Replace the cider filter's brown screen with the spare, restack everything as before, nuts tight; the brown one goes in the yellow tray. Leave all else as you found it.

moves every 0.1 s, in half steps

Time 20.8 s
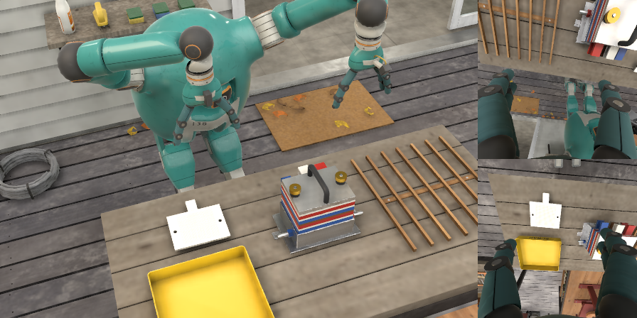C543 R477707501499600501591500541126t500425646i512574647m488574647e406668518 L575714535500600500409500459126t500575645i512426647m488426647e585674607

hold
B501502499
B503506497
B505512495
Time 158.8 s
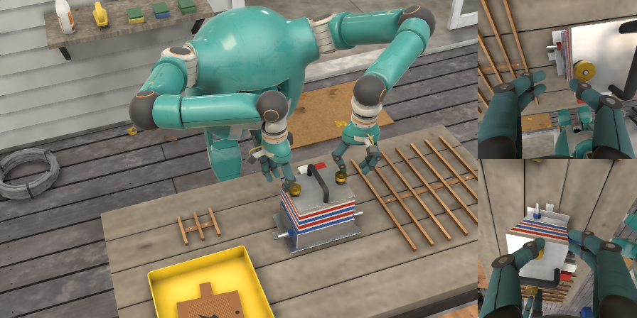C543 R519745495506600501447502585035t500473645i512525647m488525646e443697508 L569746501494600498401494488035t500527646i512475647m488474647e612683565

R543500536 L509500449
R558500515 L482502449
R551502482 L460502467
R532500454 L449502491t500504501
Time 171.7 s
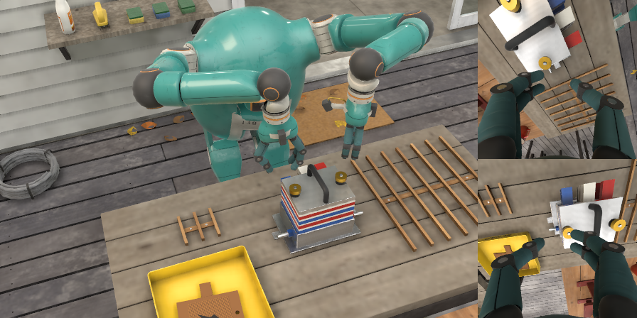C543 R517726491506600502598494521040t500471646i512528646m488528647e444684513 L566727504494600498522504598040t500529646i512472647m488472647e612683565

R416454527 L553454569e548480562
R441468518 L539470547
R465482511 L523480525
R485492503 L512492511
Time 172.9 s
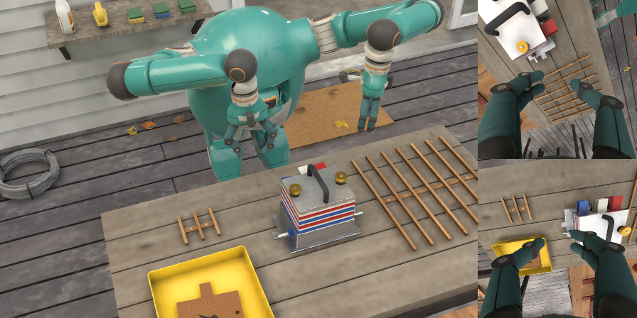C543 R503718495506600502598494521040t500471646i512528646m488528647e431681517 L575719516494600498522503598040t500529646i512472647m488472647e621680576

done
